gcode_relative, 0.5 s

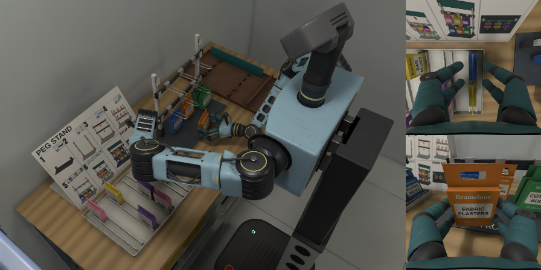R 481 -145 869, 95 23 -22, 24 -97 1, 65, tips 19 -40 131, 19 41 131, -19 41 131, -19 -40 131. L 578 134 923, 25 0 -97, -2 -100 0, 33, tips 19 24 131, 19 -25 131, -19 -25 131, -19 25 131. Base. Camera -84 669 2015, 36 -52 -77, -82 -58 0

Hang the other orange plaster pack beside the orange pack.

T1 G91 G1 X22.9 Y-26.6 Z-4.4 A0.1 B-0.6 C-5.3 S49.6
T2 G91 G1 X0.0 Y0.0 Z0.0 A0.0 B0.0 C0.0 S32.8
